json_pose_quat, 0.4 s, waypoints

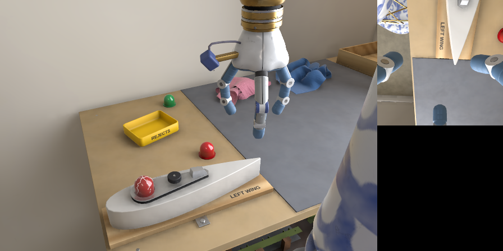R 354 -105 1040, 0 -1 -100, 89 -46 0, 81, tips 0 -54 147, 40 23 147, -40 23 147. Base. Camera -39 168 1306, 80 -30 -52, -38 -92 -5
{"arm": {"position": [0.354, -0.105, 1.040], "rotation": [0.004, 0.854, 0.521, -0.002], "gripper": 0.081, "thumb": [0.000, -0.054, 0.147], "index": [0.040, 0.023, 0.147], "middle": [-0.040, 0.023, 0.147]}, "base": [0.000, 0.000, 0.000]}

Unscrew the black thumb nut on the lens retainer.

{"arm": {"position": [0.374, -0.044, 1.025], "rotation": [0.002, 0.996, 0.088, 0.002], "gripper": 0.048, "thumb": [0.000, -0.037, 0.147], "index": [0.023, 0.013, 0.147], "middle": [-0.023, 0.013, 0.147]}}
